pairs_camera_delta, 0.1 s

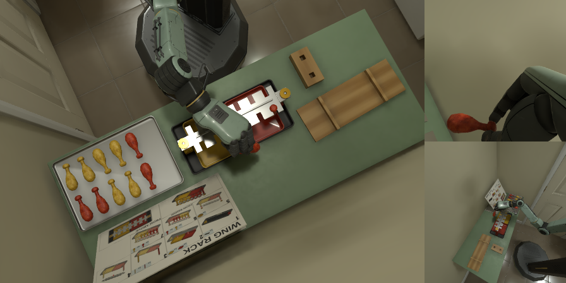R 75 17 978, 28 62 73, 73 35 -58, 5, tips 20 39 148, 21 72 150, 9 54 76, -13 51 68. Base. Camera 2028, -1 -12 -99

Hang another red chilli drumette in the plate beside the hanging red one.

position x=+30 y=-12 z=+11 rotation rx=-4.2 ry=-10.6 rz=-12.6 grip=-5 thumb thumb_x=+3 thumb_y=+18 thumb_z=-6 index index_x=+3 index_y=-18 index_z=-6 middle middle_x=+0 middle_y=-1 middle_z=+0 ring ring_x=+0 ring_y=-1 ring_z=+1 | base forward=+0 left=+0 turn_left=+0.0
